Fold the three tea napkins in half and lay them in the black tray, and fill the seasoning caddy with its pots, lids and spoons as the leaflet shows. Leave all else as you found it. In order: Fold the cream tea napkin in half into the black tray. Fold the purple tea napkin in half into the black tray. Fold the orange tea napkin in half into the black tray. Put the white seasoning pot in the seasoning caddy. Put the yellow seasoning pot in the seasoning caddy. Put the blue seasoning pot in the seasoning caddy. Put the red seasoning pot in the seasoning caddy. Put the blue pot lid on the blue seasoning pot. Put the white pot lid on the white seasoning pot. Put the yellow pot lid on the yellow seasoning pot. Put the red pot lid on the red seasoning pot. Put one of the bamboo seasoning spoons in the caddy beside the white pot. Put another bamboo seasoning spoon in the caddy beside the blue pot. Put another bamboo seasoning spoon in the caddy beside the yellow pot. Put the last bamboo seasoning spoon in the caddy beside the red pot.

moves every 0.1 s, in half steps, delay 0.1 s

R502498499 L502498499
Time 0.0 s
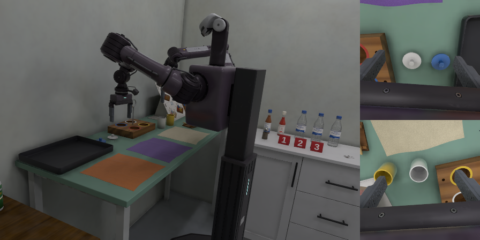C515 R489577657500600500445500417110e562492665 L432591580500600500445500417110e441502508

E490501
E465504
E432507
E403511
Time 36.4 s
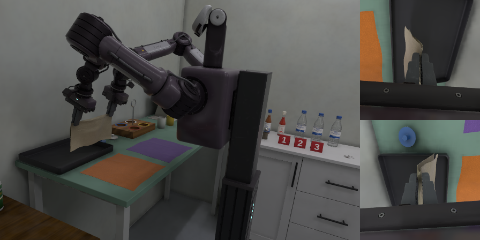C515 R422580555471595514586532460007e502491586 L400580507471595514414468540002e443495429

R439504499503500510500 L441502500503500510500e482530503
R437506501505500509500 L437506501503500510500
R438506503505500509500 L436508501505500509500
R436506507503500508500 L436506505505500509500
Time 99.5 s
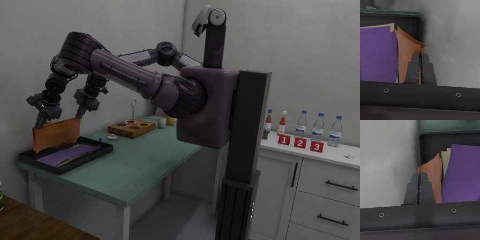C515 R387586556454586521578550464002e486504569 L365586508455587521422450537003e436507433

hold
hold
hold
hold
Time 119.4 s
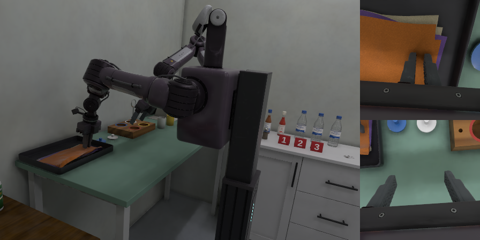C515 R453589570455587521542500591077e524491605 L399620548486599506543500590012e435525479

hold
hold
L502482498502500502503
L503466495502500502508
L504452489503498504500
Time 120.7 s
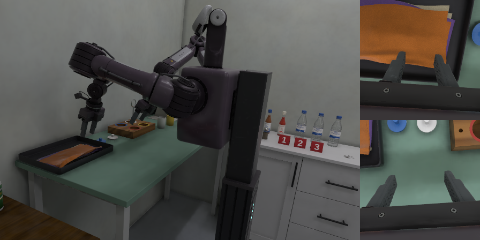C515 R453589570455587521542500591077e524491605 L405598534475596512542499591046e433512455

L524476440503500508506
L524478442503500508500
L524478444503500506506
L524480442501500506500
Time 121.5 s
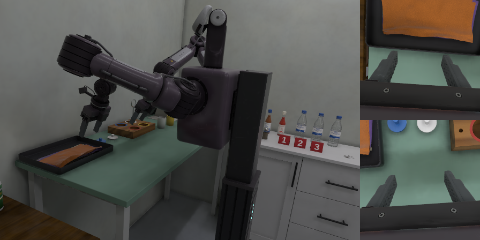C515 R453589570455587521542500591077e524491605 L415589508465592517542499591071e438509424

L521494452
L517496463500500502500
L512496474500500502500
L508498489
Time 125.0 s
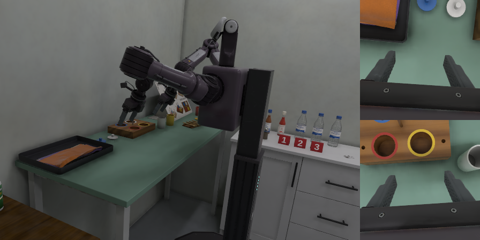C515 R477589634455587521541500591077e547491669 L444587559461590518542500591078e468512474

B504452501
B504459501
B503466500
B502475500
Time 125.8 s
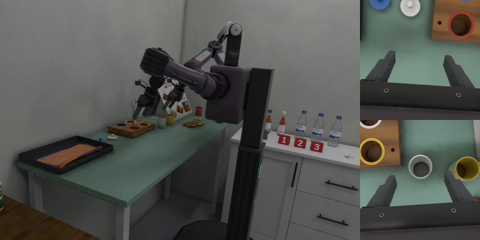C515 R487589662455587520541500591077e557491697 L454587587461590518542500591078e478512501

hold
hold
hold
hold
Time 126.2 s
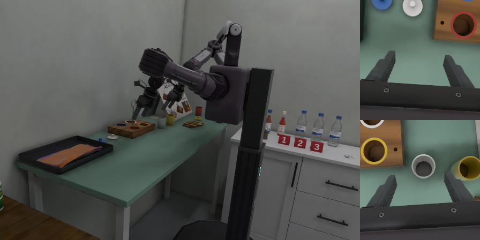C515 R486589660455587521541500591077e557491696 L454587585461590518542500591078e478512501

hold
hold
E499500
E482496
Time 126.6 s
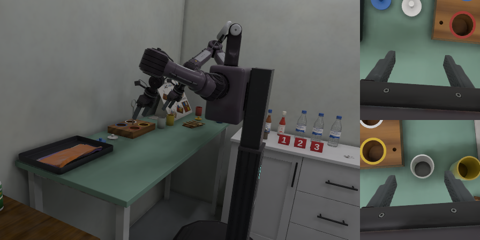C515 R486589661455587521541500591077e557491697 L454587586461590518542500591078e478512501

E454490
E428485
E420483
E436487
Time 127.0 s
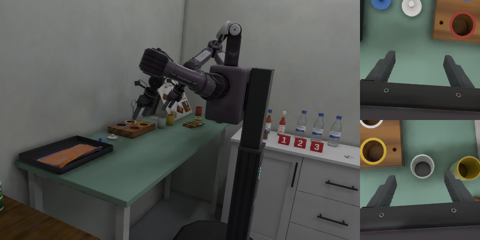C515 R486589661455587521541500591077e557491697 L454587586461590518542500591078e478512501

hold
hold
hold
hold
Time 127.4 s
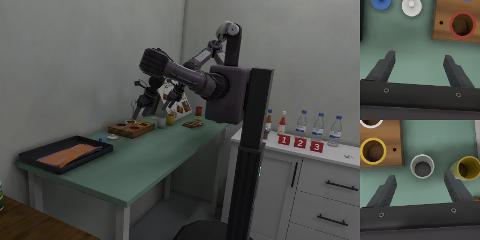C515 R486589661455587521541500591077e557491697 L454587586461590518542500591078e478512501

hold
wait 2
R500504504501494502500
R496510509501488502500e510528526
R492518514499482503500e516548541
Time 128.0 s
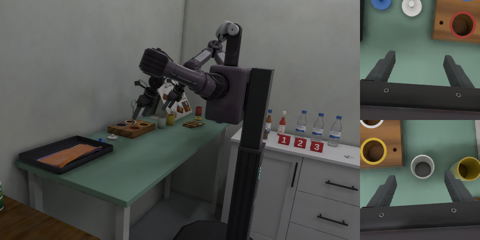C515 R486589661454586520540500592077e557492697 L454587586461590518542500591078e478512501

R488524516500476504500e521558546
R488528516500474504500e524552539
R490530510500474504500e527552535
R488532507501474506500e526558534
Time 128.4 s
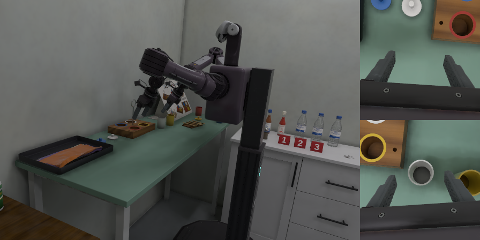C515 R483595664450585512524500597077e562502706 L454587586461590518542500591078e478512501

R490534506502474503500e522560531
R489536504501480502500e510554522
R489538501501486502500
R492538498500490500500
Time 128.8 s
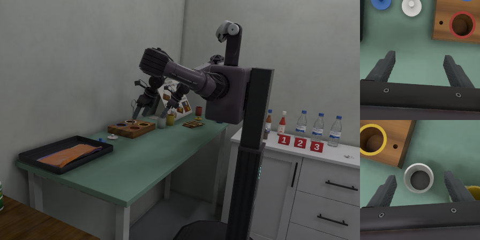C515 R480602665446584503506500600077e566515712 L454587586461590518542500591078e478512501

R492532498498494501500
R495526496498496501500
R496518497500496500500
hold
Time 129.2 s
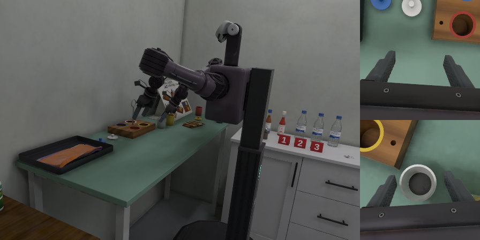C515 R478610665446584500501500600077e565519713 L454587586461590518542500591078e478512501

hold
R502498499
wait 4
R501498497
hold
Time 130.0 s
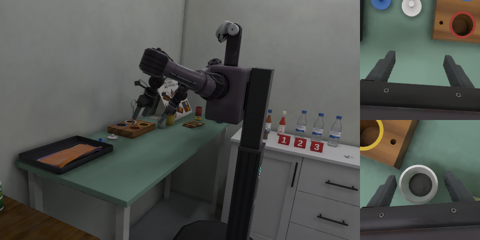C515 R478611665446584500499500600077e564520713 L454587586461590518542500591078e478512501

hold
R502500499
hold
R502498499501500502497
R502498499501500502497
R503498501500500500500
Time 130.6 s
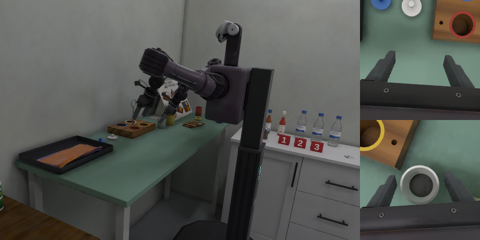C515 R478611665445584500499500600077e564520713 L454587586461590518542500591078e478512501

hold
R502498499500500500497
hold
R502500499500500500497
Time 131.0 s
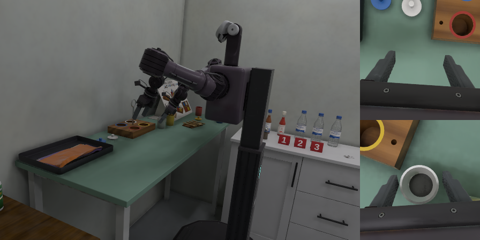C515 R478611665446584500499500600071e564520713 L454587586461590518542500591078e478512501

hold
R502498499500500500497
hold
R502498499500500500497
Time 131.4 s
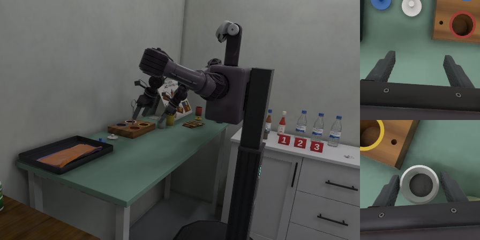C515 R478611665446584500499500600065e564520713 L454587586461590518542500591078e478512501

hold
R503500501500500500497
hold
R502498499500500500497
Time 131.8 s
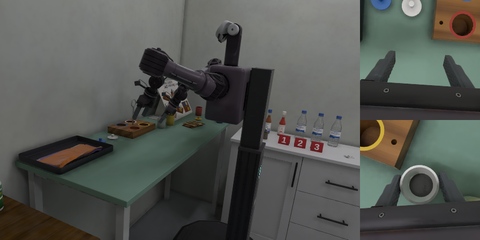C515 R478611665446584500499500600059e564520713 L454587586461590518542500591078e478512501

R502498499
R502498499500500500497
hold
R503498501501500502497
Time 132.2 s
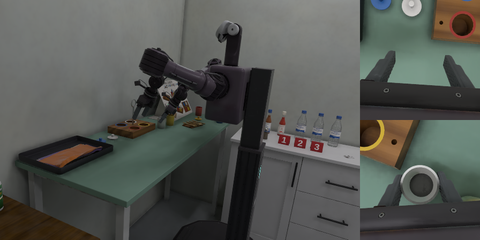C515 R478611665446584500499500600054e564520713 L454587586461590518542500591078e478512501

hold
R502498499500500500497
R502500499500500500497
R502498499500500500497
R502498499500500500497
R502498499500500500497
R502490499500500500497
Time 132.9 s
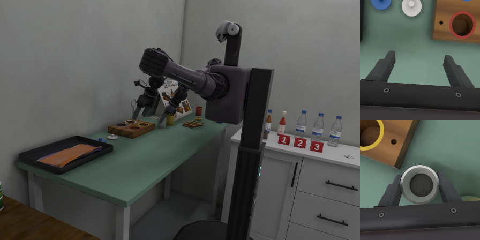C515 R478611665446584500499500600054e564520713 L454587586461590518542500591078e478512501

R501476497500498500497
R496462497498494501497
R494452497498492501497
R484452493500486500497e502476495
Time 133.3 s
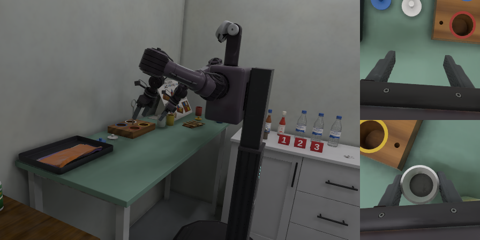C515 R477607665446584498497500600054e565518713 L454587586461590518542500591078e478512501

R468456488501478502497
R452466484501472502497
R441472480500470500497
R437478478500472500497
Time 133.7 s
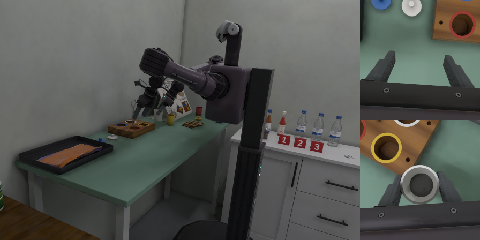C515 R470598662446584490482500598054e564514711 L454587586461590518542500591078e478512501

R439486477500474500497
R442494478500474500497
R442496478499476503497
R444498478501478502497
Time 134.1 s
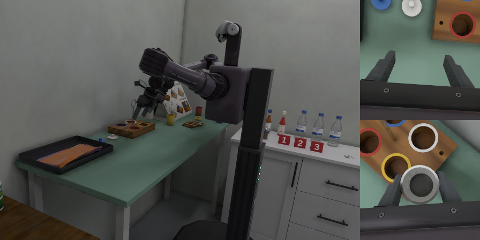C515 R456595658450584479462500592054e554513707 L454587586461590518542500591078e478512501

R444498478500478500497
R444498478500478500497
R445500480500478500500e448504460
R450502484499480503500e451506461
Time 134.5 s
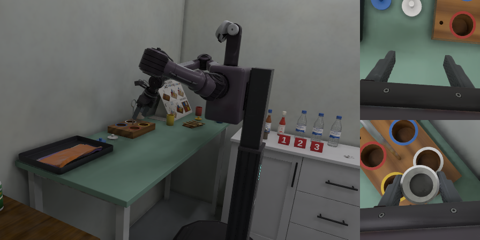C515 R443595653454584471446500584054e542514700 L454587586461590518542500591078e478512501

R457510492501486502500
R469514497500490500500
R478514498500494500500
R488508500
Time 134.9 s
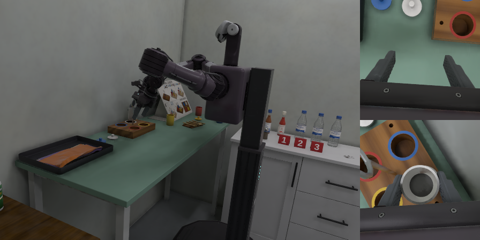C515 R433598650458584465436500577054e533515693 L454587586461590518542500591078e478512501

hold
R503498501498500501497
hold
hold
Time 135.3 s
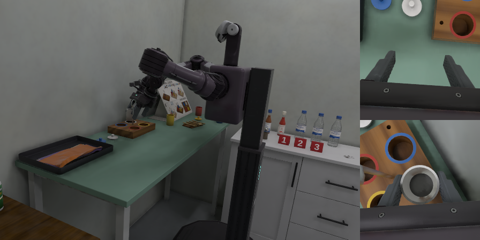C515 R431599650458584465436500577054e532517692 L454587586461590518542500591078e478512501

R503498501500500500497
R503498501500500500497
R503498501501500502497
R503498501501500502497
R505498502500500500497
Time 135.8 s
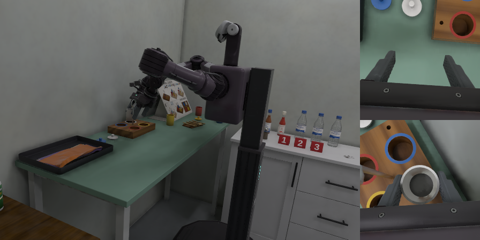C515 R431599650458584465436500577054e532517692 L454587586461590518542500591078e478512501

hold
R503498501
hold
R503500501
R503504501
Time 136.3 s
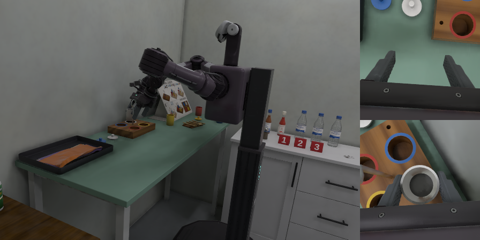C515 R431599650458584465436500577054e532517692 L454587586461590518542500591078e478512501

R503508501
R504508500
R504508500500500500497
R503508501
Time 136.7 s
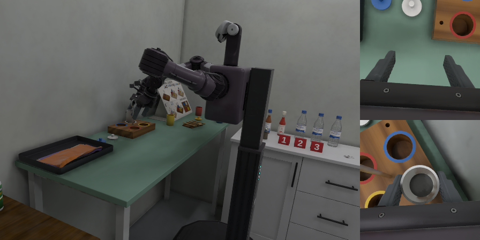C515 R431601650458584465436500577054e532518692 L454587586461590518542500591078e478512501

R503508501500500500497
R503508501500500500497
R503508501
R503508501
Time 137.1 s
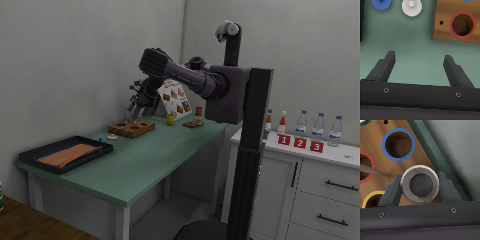C515 R431603650459584465436500576054e531519692 L454587586461590518542500591078e478512501

R503508498500500500497
R503508498500500500497
R503506501
R503506501501500502497
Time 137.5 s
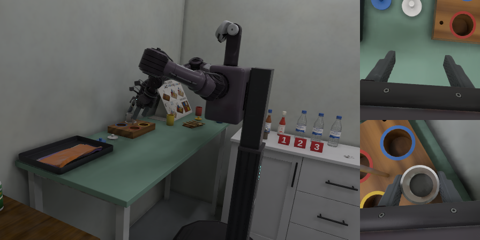C515 R431606650459584465436500576054e531520692 L454587586461590518542500591078e478512501

R503508501
R504508500500500500497
R504508500500500500497
R504508500
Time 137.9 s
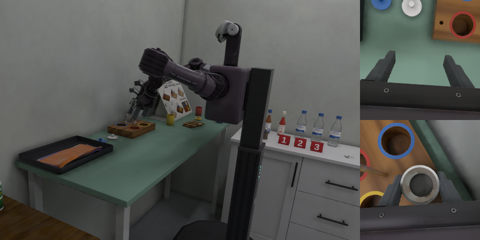C515 R431608650458584465436500576054e530521692 L454587586461590518542500591078e478512501

R503508501
R503508501
R503506501
hold
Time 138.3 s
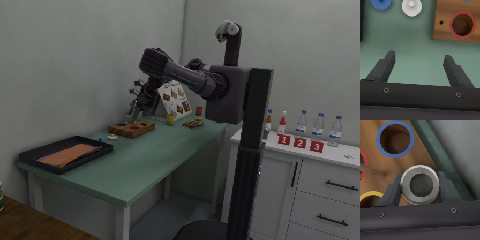C515 R431609650458584465436500576054e530522691 L454587586461590518542500591078e478512501

R503498501
hold
hold
hold
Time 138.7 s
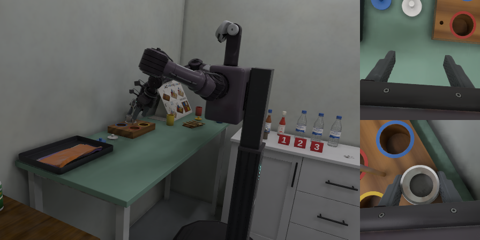C515 R431609650458584465436500576054e530522691 L454587586461590518542500591078e478512501

R503498501500500500497
R503498501500500500497
R504498500500500500514
hold
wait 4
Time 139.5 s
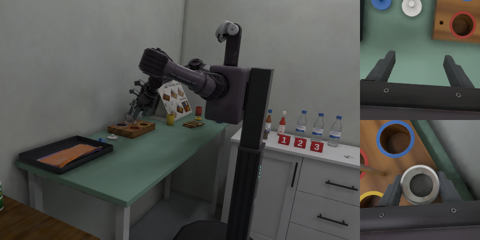C515 R431609650458584465436500576058e530522692 L454587586461590518542500591078e478512501

hold
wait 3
R505484504
R508466507
R516450512
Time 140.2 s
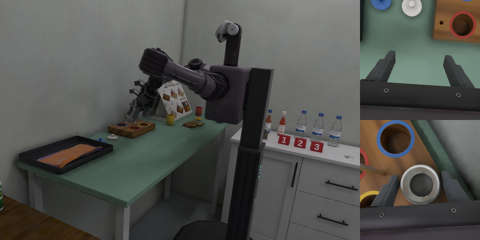C515 R431608650458584465435500576068e530522692 L454587586461590518542500591078e478512501

R523446517500500500503
R530454520500506500500
R534468524500512500500
R538478527500518500500
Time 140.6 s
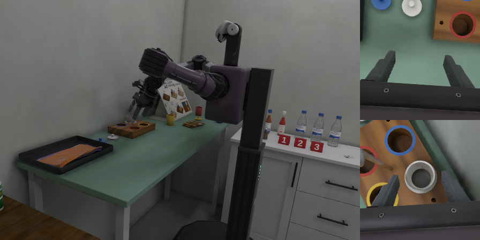C515 R435598654458584466437500578068e536516696 L454587586461590518542500591078e478512501

R546482529500520500505
R553484530500522500500
R559486531500522500500
R563488531500522500500
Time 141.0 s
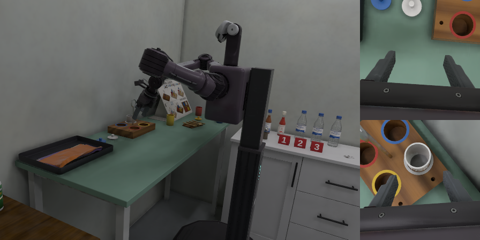C515 R445594660453584473449499586073e547513703 L454587586461590518542500591078e478512501

R567490534499522498500
R567494534499522498500e559496524
R564496533500522500503
R562496532500520500500
